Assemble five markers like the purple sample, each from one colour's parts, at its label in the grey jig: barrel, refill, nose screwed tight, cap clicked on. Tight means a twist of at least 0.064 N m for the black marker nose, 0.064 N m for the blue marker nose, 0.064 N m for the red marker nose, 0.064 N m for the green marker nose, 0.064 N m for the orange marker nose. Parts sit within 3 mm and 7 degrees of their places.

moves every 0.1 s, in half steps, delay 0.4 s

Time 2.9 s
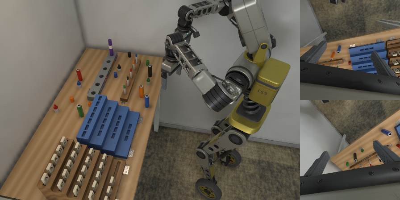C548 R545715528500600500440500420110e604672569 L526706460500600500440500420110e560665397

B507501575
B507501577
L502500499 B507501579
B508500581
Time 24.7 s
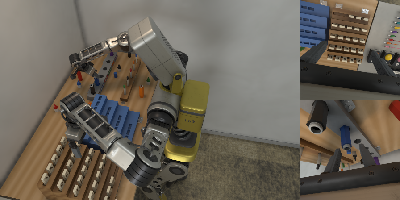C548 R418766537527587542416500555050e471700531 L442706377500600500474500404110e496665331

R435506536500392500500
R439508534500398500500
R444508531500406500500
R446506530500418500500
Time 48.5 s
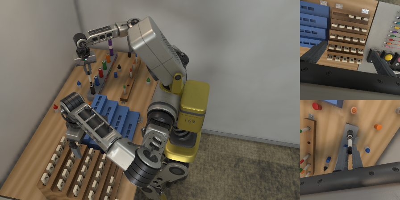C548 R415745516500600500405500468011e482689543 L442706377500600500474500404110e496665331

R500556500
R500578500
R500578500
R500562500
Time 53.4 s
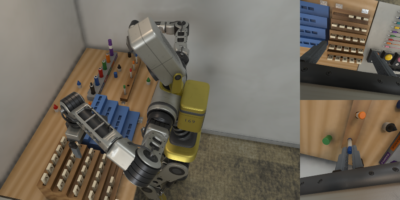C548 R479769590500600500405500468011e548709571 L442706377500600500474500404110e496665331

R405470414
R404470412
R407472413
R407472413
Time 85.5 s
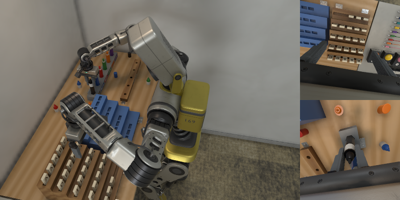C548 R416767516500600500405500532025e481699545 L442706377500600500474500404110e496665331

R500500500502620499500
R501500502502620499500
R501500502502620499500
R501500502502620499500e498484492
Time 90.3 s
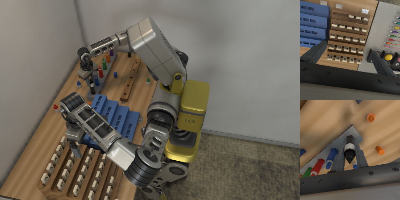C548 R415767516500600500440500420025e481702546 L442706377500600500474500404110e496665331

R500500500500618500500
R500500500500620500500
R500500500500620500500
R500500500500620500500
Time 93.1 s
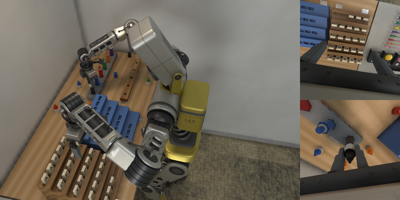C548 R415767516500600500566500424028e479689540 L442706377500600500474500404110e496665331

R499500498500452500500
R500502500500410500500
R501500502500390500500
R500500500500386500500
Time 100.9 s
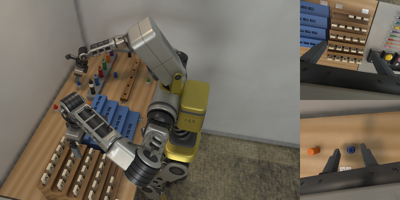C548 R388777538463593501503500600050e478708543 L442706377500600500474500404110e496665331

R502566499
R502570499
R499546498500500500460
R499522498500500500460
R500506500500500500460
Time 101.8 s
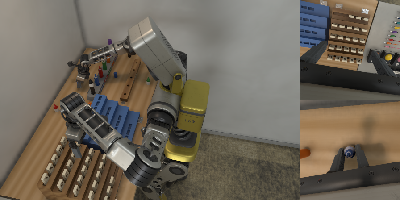C548 R388790538463593501503500600025e477716541 L442706377500600500474500404110e496665331

R544418495500406500500
R553418492499396498500
R557420490499392498500
R559422491498392501500
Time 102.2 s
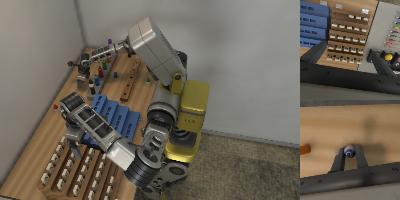C548 R389788538463593497491500600025e478714543 L442706377500600500474500404110e496665331

R564428490497392499500
R567438491499398498500
R567462488499414498500e506478503
R567486491502436499500
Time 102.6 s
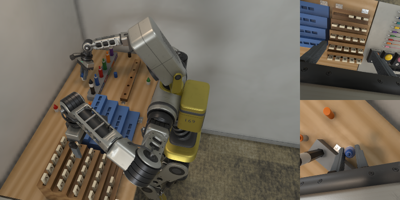C548 R400771537475593473426500568025e485710551 L442706377500600500474500404110e496665331

R544498495500464500500
hold
hold
hold
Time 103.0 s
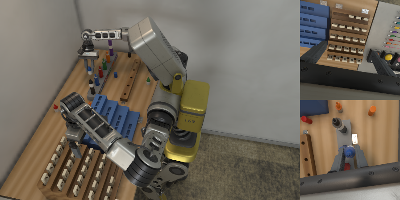C548 R412759535496593462400499508025e487706552 L442706377500600500474500404110e496665331

R499514498
R497526499
R498532501
R500530500
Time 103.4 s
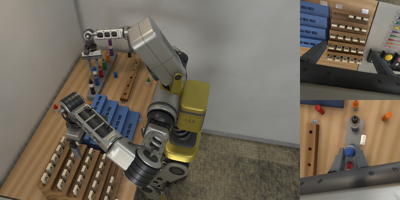C548 R419758534505593463401499485025e489705554 L442706377500600500474500404110e496665331

R500522500
R500516500
hold
hold
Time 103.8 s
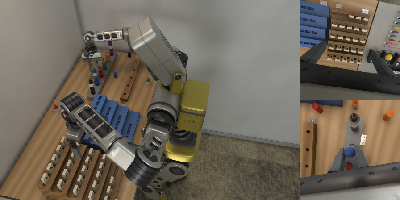C548 R419762534505593463401500485025e488707554 L442706377500600500474500404110e496665331

hold
hold
hold
R497504499500500500521
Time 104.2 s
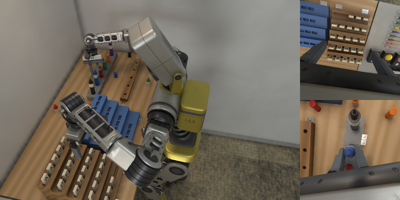C548 R419765534505593463401499486025e488708554 L442706377500600500474500404110e496665331

hold
R500502500
hold
R500498500503494501500
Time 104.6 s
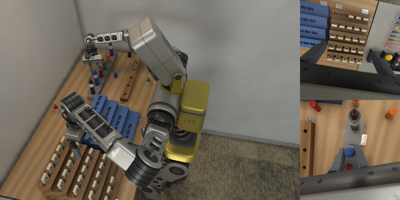C548 R419765534505593463401500486025e488708554 L442706377500600500474500404110e496665331

R500500500511460503500
R501502502520426507500
R501502502522410510500
R499500503520406514500
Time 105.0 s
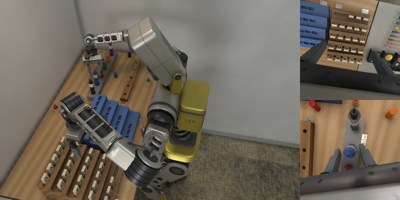C548 R419766534505593463401500486046e488709554 L442706377500600500474500404110e496665331

R500500504517406518500
R499502503515408521500
R499502503510408524500e526488524
R498502501507412524474
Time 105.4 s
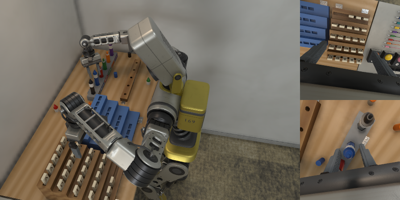C548 R419766534513596476413499451046e483707549 L442706377500600500474500404110e496665331

R498500501504446514500
R499502498500482504500
hold
hold
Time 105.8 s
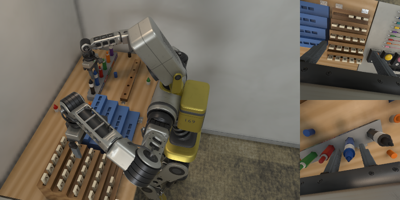C548 R419766535506600498474500403046e486705551 L442706377500600500474500404110e496665331

R500502500498500501492
R500504500498508501500
R499504498500548500500
R499504498500590500500
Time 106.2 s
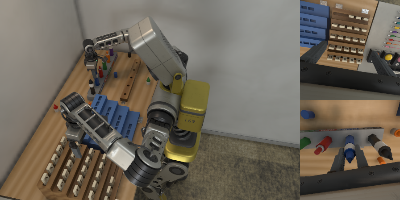C548 R419766535500600500498500400025e488704553 L442706377500600500474500404110e496665331

R500504500500612500500
R500506500498618501500e500494500
R500506500498618501500
R499504498500618500500
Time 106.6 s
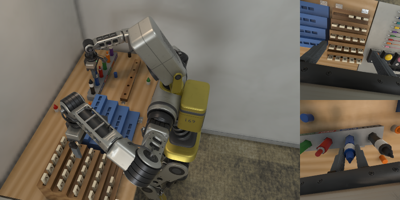C548 R419766535500600500484500401025e488704553 L442706377500600500474500404110e496665331

R499506498500618500500
R499506498500618500500
R499506498499616503500
R497506499499616503500e500492500
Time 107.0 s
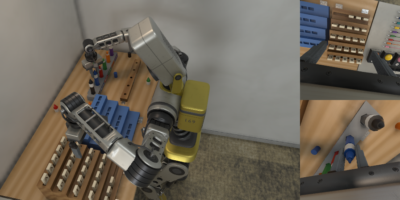C548 R419766535500600500422500438025e488703553 L442706377500600500474500404110e496665331

R497506499498618501500
R497506499500618500500
R497506499500618500500
R497506499499618503500
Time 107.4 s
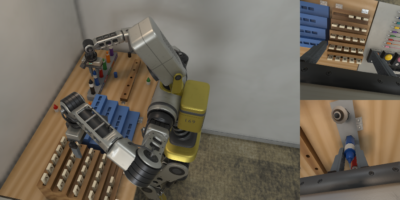C548 R419766535500600501404500529025e488703553 L442706377500600500474500404110e496665331

R500506500499618503500
R500506500500618500500e502492499
R498506501500618500500
R497506499500618500500
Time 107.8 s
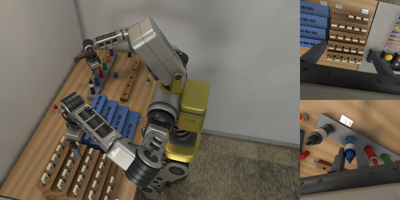C548 R419766535501600500460500592025e488702553 L442706377500600500474500404110e496665331

R499506498500618500500
R499506498498618501500
R500506500498616501500
R499506498498616501500e498488497
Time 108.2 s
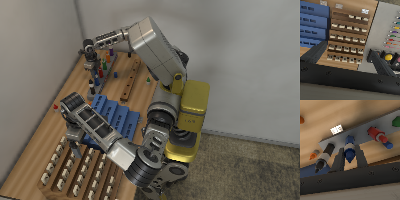C548 R419766535500600500544500590025e488700552 L442706377500600500474500404110e496665331

R499506498500618500500
R499506498500618500500
R498506501498618501500
R498506501498610501500
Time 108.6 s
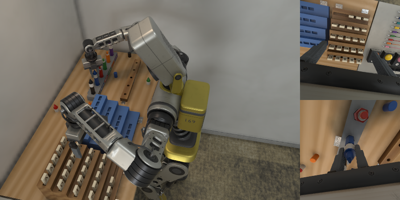C548 R419767535500600500597500525025e488699552 L442706377500600500474500404110e496665331

R497504499498570501500
hold
R499504498501506502500
hold
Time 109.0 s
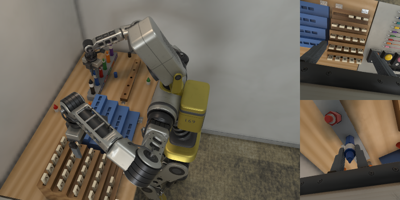C548 R419767535501600500582500442025e487697551 L442706377500600500474500404110e496665331

hold
R498504501498500501512
R498502501498492501500
R498500501498452501500
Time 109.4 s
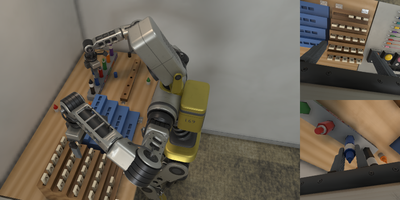C548 R419767534500600500560500420025e487696551 L442706377500600500474500404110e496665331

R500498500500406500500
R501500502500384500500
R501500502500380500500
R500500500500382500500
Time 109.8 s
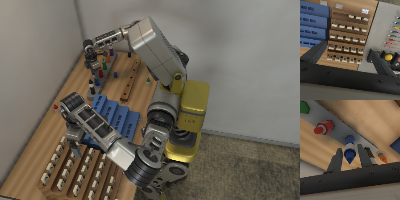C548 R419767534500600500562500422037e487697551 L442706377500600500474500404110e496665331

R499500498500380500500
R500500500500380500500e500500500
R500500500500380500500
R500500500500380500500
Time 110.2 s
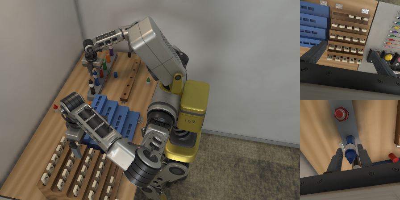C548 R419767535500600500599500488037e488699552 L442706377500600500474500404110e496665331

R500502500500380500500
R500500500500380500500
R500500500500380500500
R500500500500380500500
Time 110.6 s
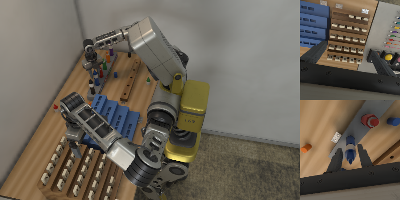C548 R419767535500600500572500570037e488699552 L442706377500600500474500404110e496665331

R500500500500380500500
R500500500500380500500e500500500
R500500500500382500500
R500500500500382500500
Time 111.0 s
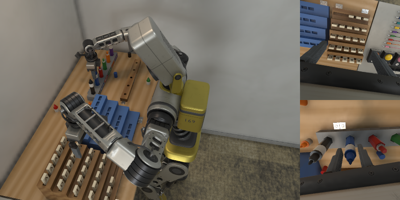C548 R419767535500600500490500600037e488702553 L442706377500600500474500404110e496665331

R500500500500380500500
R500500500500380500500
R500500500500380500500
R500500500499380498500e499498498
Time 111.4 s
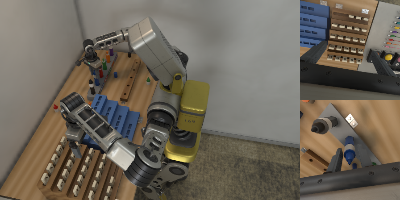C548 R419767535500600500417500555037e488702553 L442706377500600500474500404110e496665331

R500500500499388498482
R500500500500430500500
R500502500500474500500
hold
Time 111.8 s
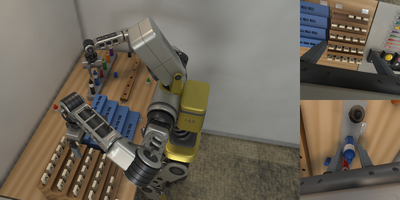C548 R419767535499600500402499481037e488704553 L442706377500600500474500404110e496665331

R500502500500508500492
R500502500500550500500
R500502500500596500500
R498502501500616500500
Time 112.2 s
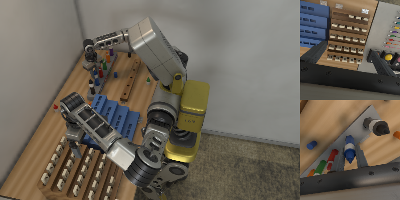C548 R419767535500600500434500425025e488704553 L442706377500600500474500404110e496665331

R500502500500618500500
R500502500500620500500
R500502500500620500500e499490498
R500502500500620500500
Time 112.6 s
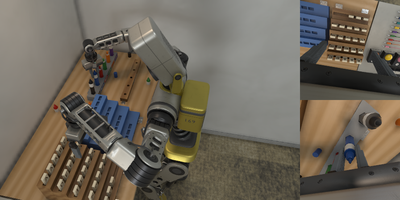C548 R419767535500600500412500453025e488704553 L442706377500600500474500404110e496665331

R499502498500620500500
R499502498500620500500
R499502498500620500500
R497502499501620502500
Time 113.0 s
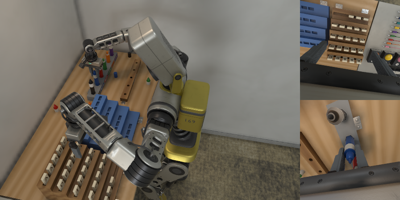C548 R419767535500600500408500539025e488703553 L442706377500600500474500404110e496665331

R497502499501620502500
R497502499499620503500e499488498
R498502501499620503500
R500502500500620500500
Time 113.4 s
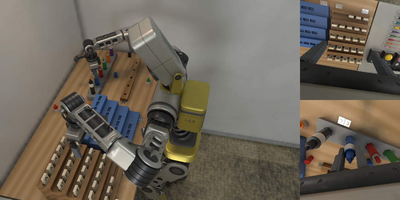C548 R419767535501600500473500596025e488702553 L442706377500600500474500404110e496665331

R499502498500620500500
R499502498500620500500
R499502498499620503500
R497502499499620503500
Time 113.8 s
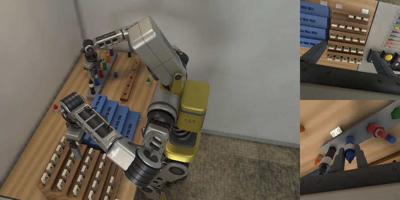C548 R419767535500600500558500581025e488700552 L442706377500600500474500404110e496665331

R497502499498620501500e497486495
R498502501498620501500
R498502501501610502500
R498502501500570500500
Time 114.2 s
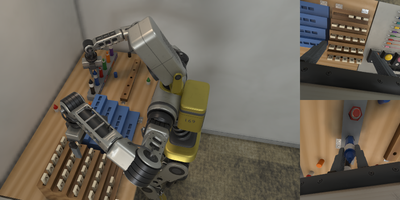C548 R419767535501600501599499516025e488699552 L442706377500600500474500404110e496665331

hold
hold
R500500500501500502500
hold
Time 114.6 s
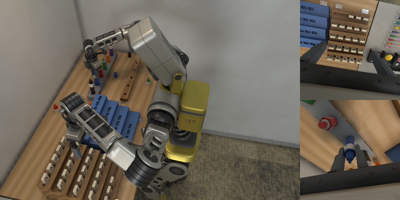C548 R419767535500600500569500427025e487696551 L442706377500600500474500404110e496665331

hold
R498500501498500501512
hold
hold
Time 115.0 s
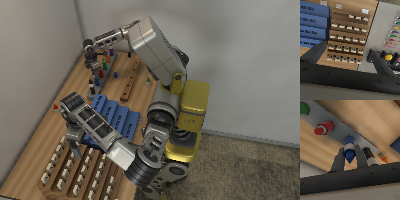C548 R419767535501600500560500420025e487696551 L442706377500600500474500404110e496665331

hold
R500500500500492500500
R500500500500450500500
R500500500500406500500
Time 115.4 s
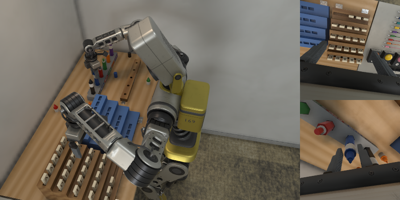C548 R419767535500600500560500420037e487696551 L442706377500600500474500404110e496665331

R500500500500384500500
R500502500500380500500
R500502500500380500500
R500500500500380500500
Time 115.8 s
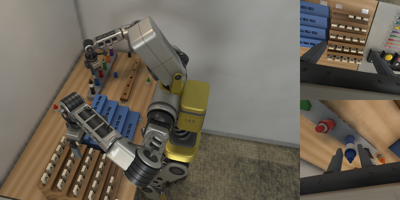C548 R419767535500600500571500430037e487697551 L442706377500600500474500404110e496665331

R500500500500380500500
R500500500500380500500
R500500500500380500500e500500500
R500500500500380500500
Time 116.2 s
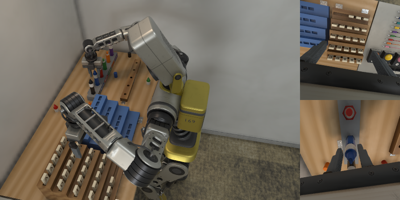C548 R419767535500600500600500499037e488699552 L442706377500600500474500404110e496665331

R499500498500380500500
R500500500500380500500
R502500499498380501500
R500500500498380501500
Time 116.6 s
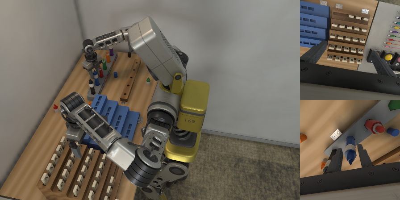C548 R419767535501600500555500584037e488701552 L442706377500600500474500404110e496665331

R500500500500382500500
R500500500500382500500e500502500
R500500500500380500500
R500500500500380500500
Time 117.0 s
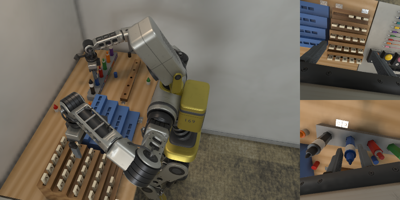C548 R419767535500600500469500595037e488702553 L442706377500600500474500404110e496665331

R501502502500380500500
R501500502500380500500
R500500500500380500500e500500500
R499500498500388500482
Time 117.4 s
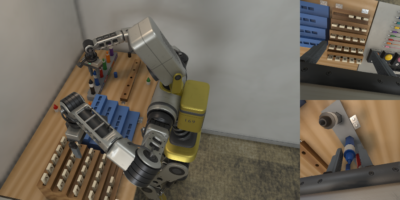C548 R419767535500600500411500546037e488703553 L442706377500600500474500404110e496665331

R499500498500430500500
R500500500500474500500
hold
R500500500500508500500
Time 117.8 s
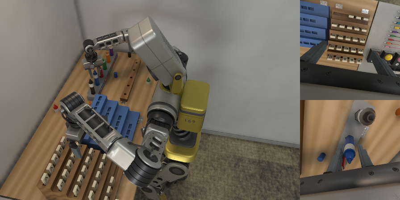C548 R419767535500600500414500449037e488704553 L442706377500600500474500404110e496665331

R500500500500550500492
R500500500500596500500
R500500500500616500500
R499500498500618500500e498488497
